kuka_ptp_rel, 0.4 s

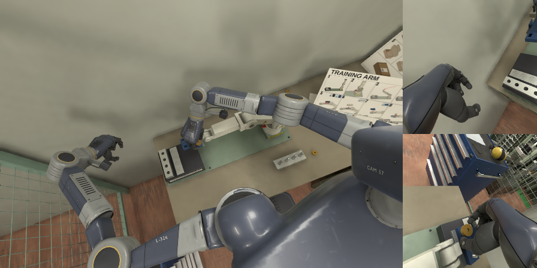R joints -33 75 -53 24 87 -84 -83, 422 250 281, 0 -1 -100, -67 74 -1, 18, tips 15 24 124, 15 70 125, 6 43 74, -10 40 66, -22 39 59. L joints 82 91 -91 55 124 -70 -62, 473 559 363, 0 0 -100, -87 50 0, 21, tips 15 -22 124, 15 -72 125, 6 -43 74, -10 -40 66, -22 -39 60. Torso joints 708. Base. Camera 98 245 1065, 41 -3 -91, -34 -93 -13

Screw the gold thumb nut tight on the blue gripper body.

R: PTP_REL {A1 0.19, A2 -0.17, A3 -0.02, A4 0.43, A5 -0.05, A6 0.00, A7 0.18}
R: GRIP(11.5)
R: SET_thumb({thumb_x 0.2, thumb_y 4.9, thumb_z 0.0})
R: SET_index({index_x 0.2, index_y -4.1, index_z 0.1})
L: PTP_REL {A1 0.03, A2 0.02, A3 0.00, A4 0.09, A5 -0.01, A6 0.03, A7 0.06}
L: GRIP(21.5)
